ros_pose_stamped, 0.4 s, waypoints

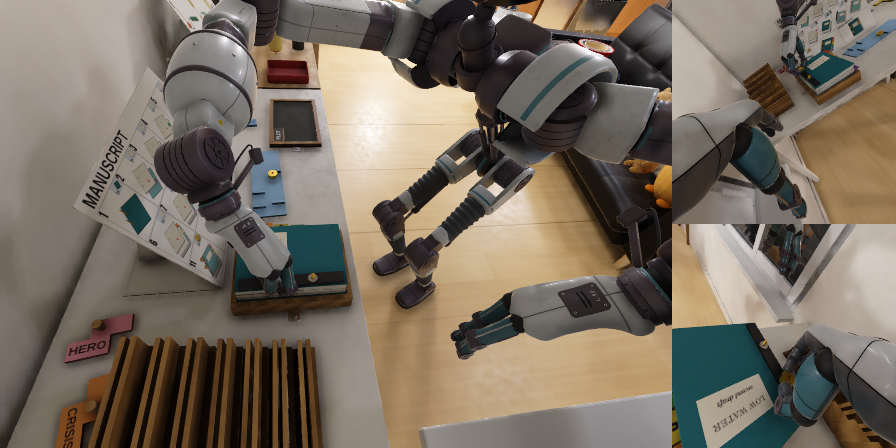R 743 188 83, -2 2 -100, -24 97 2, 9, tips 23 37 132, 26 76 135, 9 56 78. L 475 479 157, 0 0 -100, -92 39 0, 119, tips 22 14 152, 30 -130 154, 6 -130 154. Base. Camera 821 481 614, -37 -52 -77, -86 50 8
right_pose: {position: {x: 0.7431, y: 0.1882, z: 0.0828}, orientation: {x: 0.121, y: -0.993, z: -0.012, w: 0.007}}
right_gripper: {position: 0.0085}
right_thumb: {thumb_x: 0.0230, thumb_y: 0.0372, thumb_z: 0.1324}
right_index: {index_x: 0.0264, index_y: 0.0762, index_z: 0.1351}
right_middle: {middle_x: 0.0089, middle_y: 0.0561, middle_z: 0.0785}
left_pose: {position: {x: 0.4747, y: 0.4790, z: 0.1571}, orientation: {x: -0.553, y: 0.833, z: -0.002, w: 0.001}}
left_gripper: {position: 0.1190}
left_thumb: {thumb_x: 0.0215, thumb_y: 0.0136, thumb_z: 0.1519}
left_index: {index_x: 0.0299, index_y: -0.1296, index_z: 0.1536}
left_middle: {middle_x: 0.0058, middle_y: -0.1301, middle_z: 0.1545}
base: {forward: 0.0000, left: 0.0000, turn_left: 0.000}

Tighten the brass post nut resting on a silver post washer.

right_pose: {position: {x: 0.7431, y: 0.1871, z: 0.0816}, orientation: {x: 0.087, y: -0.996, z: -0.019, w: 0.002}}
right_gripper: {position: 0.0000}
right_thumb: {thumb_x: 0.0276, thumb_y: 0.0508, thumb_z: 0.1266}
right_index: {index_x: 0.0286, index_y: 0.0641, index_z: 0.1297}
right_middle: {middle_x: 0.0089, middle_y: 0.0564, middle_z: 0.0782}
left_pose: {position: {x: 0.4747, y: 0.4789, z: 0.1571}, orientation: {x: -0.553, y: 0.833, z: 0.000, w: 0.002}}
base: {forward: 0.0000, left: 0.0001, turn_left: 0.000}
